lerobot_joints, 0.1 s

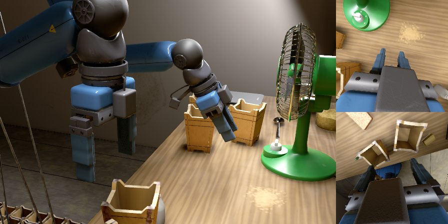R joints -3 32 83 0 -115 3, 609 -192 1100, 0 0 -100, 0 -100 0, 94. L joints -4 22 77 -15 -73 15, 669 232 1007, 45 22 -86, 20 -97 -14, 35. Torso joints 845. Camera 933 -610 1356, -44 84 -32, 88 47 1
{"right_j1.pos": -2.6, "right_j2.pos": 32.5, "right_j3.pos": 82.5, "right_j4.pos": 0.0, "right_j5.pos": -115.0, "right_j6.pos": 2.6, "right_grip.pos": 100, "left_j1.pos": -3.9, "left_j2.pos": 21.8, "left_j3.pos": 77.5, "left_j4.pos": -15.2, "left_j5.pos": -73.0, "left_j6.pos": 14.8, "left_grip.pos": 37, "t1.pos": 845.0}

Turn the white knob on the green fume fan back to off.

{"right_j1.pos": -2.6, "right_j2.pos": 32.5, "right_j3.pos": 82.5, "right_j4.pos": 0.0, "right_j5.pos": -115.0, "right_j6.pos": 2.6, "right_grip.pos": 100, "left_j1.pos": -1.2, "left_j2.pos": 21.8, "left_j3.pos": 75.6, "left_j4.pos": -18.8, "left_j5.pos": -67.9, "left_j6.pos": 21.7, "left_grip.pos": 37, "t1.pos": 845.0}
